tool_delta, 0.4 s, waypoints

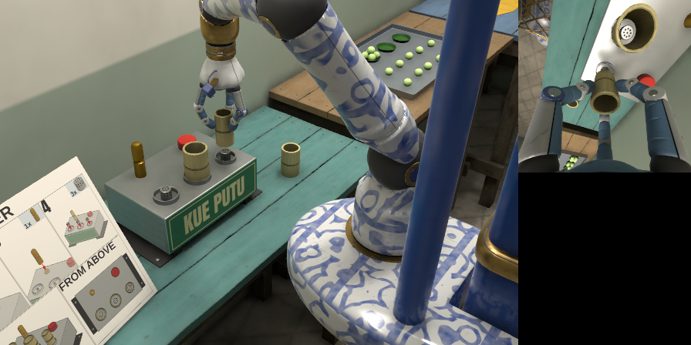R -77 620 1076, 0 100 -1, -73 0 69, 34, tips 0 -24 146, 22 13 146, -22 13 146. Base. Camera 1573, 0 57 82, 100 0 0

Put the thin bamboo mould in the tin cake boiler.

R500500504500500500485t500512495i484491493m516491493 B500500500
